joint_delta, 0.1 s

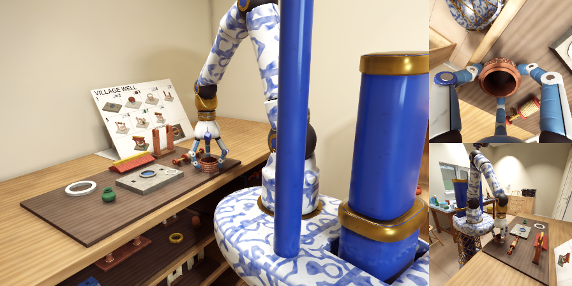R joints 4 16 2 125 0 41 -27, 418 -12 897, -1 0 -100, 91 42 -1, 69, tips 0 -43 147, 35 21 146, -38 23 146. Torso joints 499. Base. Camera -414 589 1287, 76 -58 -30, -61 -79 -3

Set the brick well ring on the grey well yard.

R497496501498500506504485t500514497i484490495m518489496
